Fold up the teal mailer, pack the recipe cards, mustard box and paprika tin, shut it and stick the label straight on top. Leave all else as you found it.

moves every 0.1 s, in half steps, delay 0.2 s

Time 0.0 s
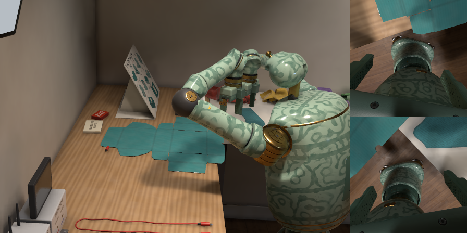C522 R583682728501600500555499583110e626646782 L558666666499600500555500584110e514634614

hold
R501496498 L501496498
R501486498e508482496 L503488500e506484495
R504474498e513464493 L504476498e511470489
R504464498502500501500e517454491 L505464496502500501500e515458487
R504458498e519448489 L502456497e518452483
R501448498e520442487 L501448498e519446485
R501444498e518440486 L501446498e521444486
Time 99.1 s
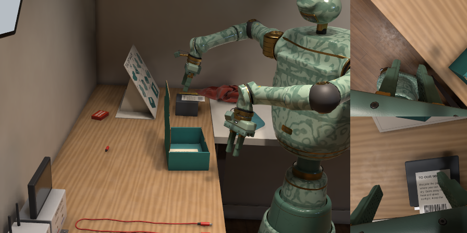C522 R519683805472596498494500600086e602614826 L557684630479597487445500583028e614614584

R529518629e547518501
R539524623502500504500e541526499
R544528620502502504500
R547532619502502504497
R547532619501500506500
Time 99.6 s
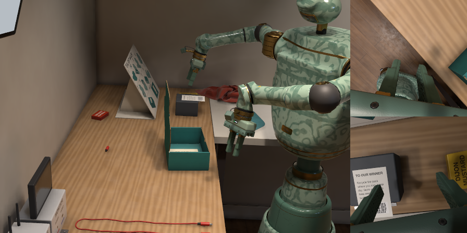C522 R528688839469595498495500600086e614619826 L557685630479597486445500583028e614615584

R548534621e502542494 Le499500502
R544532610500500503500
R529520568
R510506526
hold
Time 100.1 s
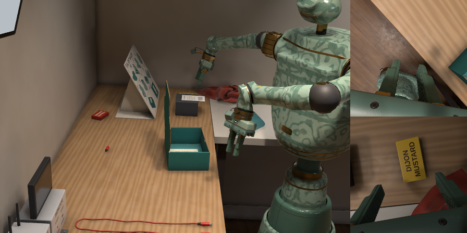C522 R539696866466594497495501600083e614628825 L557684630479597486445500583028e614615584

hold
R480520497500502493500
R462542493501502486500
R452550491502502481500
R456548491502502481500
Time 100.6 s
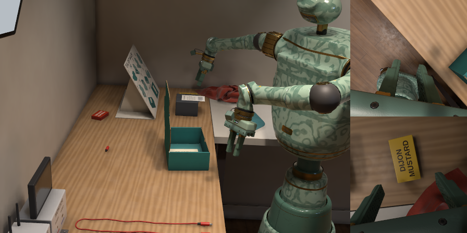C522 R535701866470596498496501600083e606629825 L557684630479597486445500583028e614615584

R465546493501502486500
R474544498501500488500e430528473
R486540502e451540475
R494536501501500498469e476546479
R501528498e491540485
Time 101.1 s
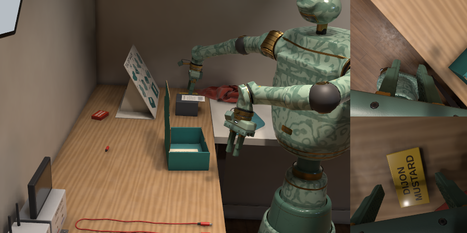C522 R526713865482598499496500600083e587635820 L556684630479597486445500583028e614614584

R500514497
R501510498500500500497
hold
hold
R500476497e520492510
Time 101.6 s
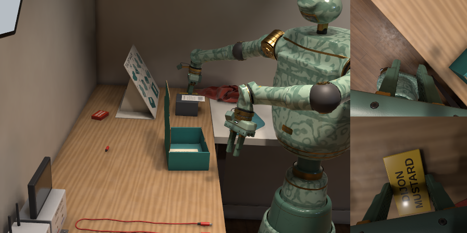C522 R526716865482598500497500600054e585639817 L557684630479597487445500583028e614614584

R500442490e541480522
R498422463
R501422427
R498432398
R496442381
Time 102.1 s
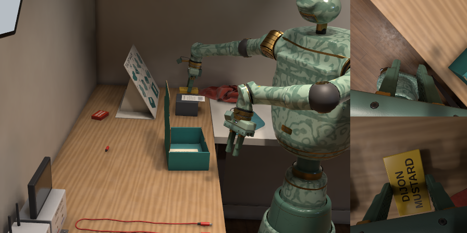C522 R526703857482598500497500600054e597634822 L557684630479597486445500583028e614614584

R496448374
R497448369498498499500e525474507
R497450369e509478505
R497454366e495478504
R498466365497498500500e483478502
